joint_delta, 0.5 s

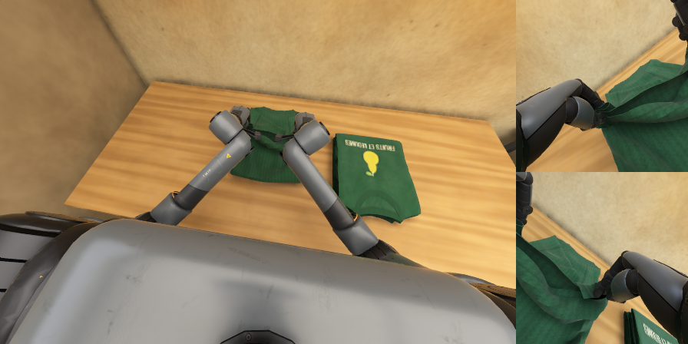R joints 12 15 -37 108 -17 -70 46, 578 -69 126, 26 1 -97, 97 0 26, 0, tips 10 54 118, 23 35 118, 6 67 125, -13 50 121. L joints 7 19 -30 112 -11 -66 40, 578 134 120, 25 0 -97, -97 0 -25, 0, tips 13 -48 122, 25 -59 125, 6 -64 123, -13 -55 121. Torso joints 706. Base. Head 9 62. Camera 115 10 641, 46 7 -88, 16 -99 0

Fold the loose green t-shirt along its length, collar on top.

R497501499506497498500500t512525484i499490494m500484494r500500500 L497501499506498499500500t510466478i498525488m500510496r500500500 B605500501
